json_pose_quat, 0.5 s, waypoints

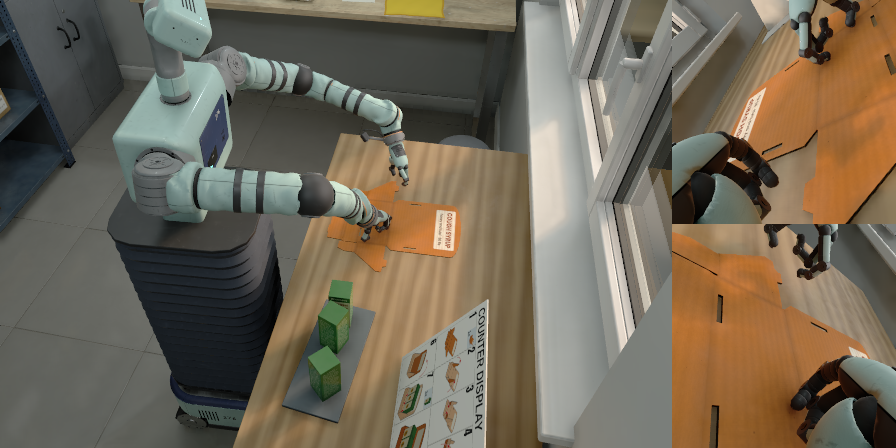R 464 67 0, -1 -2 -100, 68 73 -2, 31, tips 13 10 91, 13 70 90, 5 37 63. L 514 285 16, 5 -9 -99, -53 84 -11, 31, tips 13 -9 91, 13 -69 91, 5 -37 63. Base. Camera 521 -1025 1161, -11 69 -71, 99 13 -2
{"right": {"position": [0.464, 0.067, 0.000], "rotation": [0.004, -0.368, -0.930, 0.010], "gripper": 0.031, "thumb": [0.013, 0.010, 0.091], "index": [0.013, 0.070, 0.090], "middle": [0.005, 0.037, 0.063]}, "left": {"position": [0.514, 0.285, 0.016], "rotation": [0.014, -0.275, 0.960, -0.051], "gripper": 0.031, "thumb": [0.013, -0.009, 0.091], "index": [0.013, -0.069, 0.091], "middle": [0.005, -0.037, 0.063]}, "base": [0.000, 0.000, 0.000]}

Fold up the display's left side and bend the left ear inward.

{"right": {"position": [0.464, 0.067, -0.011], "rotation": [0.004, -0.367, -0.930, 0.009], "gripper": 0.032, "thumb": [0.013, 0.009, 0.091], "index": [0.013, 0.070, 0.093]}, "left": {"position": [0.518, 0.286, 0.015], "rotation": [0.013, -0.277, 0.960, -0.051], "thumb": [0.012, -0.009, 0.091]}}
